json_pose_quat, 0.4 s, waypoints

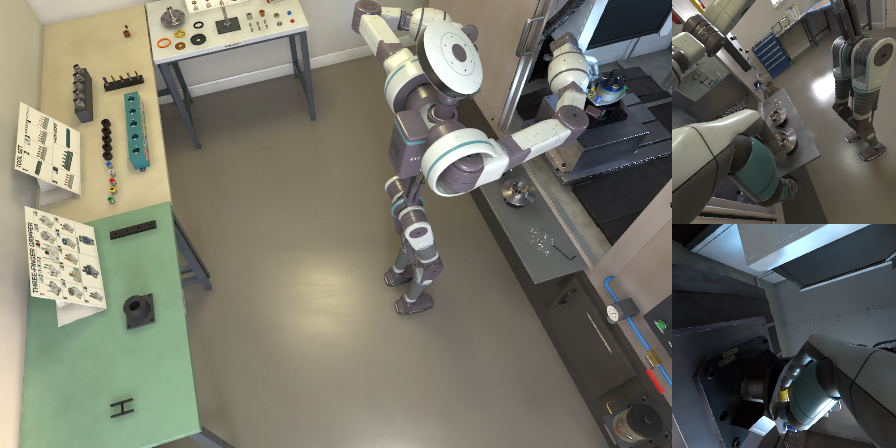R 821 207 289, 18 -61 -77, 95 32 -3, 15, tips 21 33 153, 23 83 155, 9 54 93. L 371 420 213, 5 1 -100, -6 100 1, 19, tips 22 -31 153, 23 -85 155, 9 -55 93. Base. Camera -615 -1071 1805, 11 52 -84, 96 -28 -5
{"right": {"position": [0.821, 0.207, 0.289], "rotation": [0.265, 0.544, 0.768, -0.208], "gripper": 0.015, "thumb": [0.021, 0.033, 0.153], "index": [0.023, 0.083, 0.155], "middle": [0.009, 0.054, 0.093]}, "left": {"position": [0.371, 0.420, 0.213], "rotation": [0.025, -0.031, 0.999, 0.005], "gripper": 0.019, "thumb": [0.022, -0.031, 0.153], "index": [0.023, -0.085, 0.155], "middle": [0.009, -0.055, 0.093]}, "base": [0.000, 0.000, 0.000]}

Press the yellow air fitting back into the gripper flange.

{"right": {"position": [0.822, 0.208, 0.289], "rotation": [0.276, 0.552, 0.762, -0.197], "thumb": [0.022, 0.034, 0.153], "index": [0.022, 0.082, 0.155], "middle": [0.008, 0.054, 0.094]}, "left": {"position": [0.372, 0.420, 0.214], "index": [0.022, -0.085, 0.154]}}
